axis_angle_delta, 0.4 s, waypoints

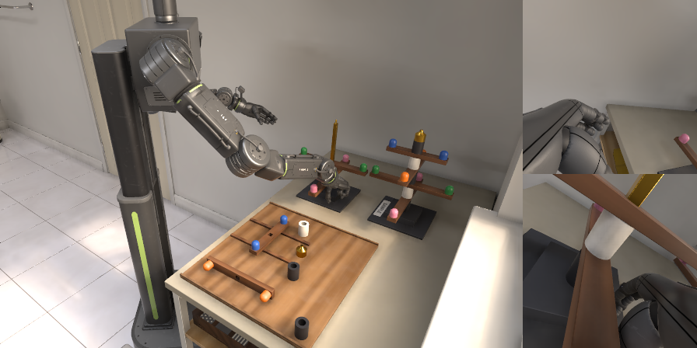R 587 -67 26, 0 11 -99, 89 45 5, 41, tips 12 13 104, 18 69 106, 5 65 105, -9 34 55, -18 33 50. L 372 257 200, 61 -61 -51, -63 -76 15, 81, tips 13 10 103, 18 -89 104, 3 -90 105, -11 -90 102, -24 -88 86. Base. Camera 257 -1151 742, 5 87 -49, 100 -6 -1

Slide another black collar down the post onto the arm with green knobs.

right position: -1.1 1.2 0.0; rotation: 0.19 0.21 0.96 1.9; gripper: 2.5; thumb: 0.0 0.0 0.0; index: 0.4 -2.4 -0.5; middle: 0.0 0.0 0.0; ring: 0.0 0.0 0.0; little: 0.0 0.0 0.0
left position: -0.2 0.1 0.0; rotation: -0.62 -0.79 0.04 0.1
base: 0.0 0.0 0.0
